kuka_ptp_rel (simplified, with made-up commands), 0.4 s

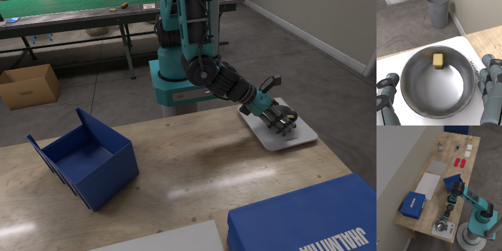R joints -1 45 134 -53 -11 9, 409 244 919, 20 79 -58, 97 -24 0, 104, tips 0 -60 121, 19 59 123, 0 59 123, -19 59 123. Camera 869 -121 1360, -74 13 -66, 22 97 -5

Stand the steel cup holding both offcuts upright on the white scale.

PTP_REL {A1 3.37, A2 -15.46, A3 0.36, A4 6.25, A5 14.24, A6 9.78}
GRIP(104.7)
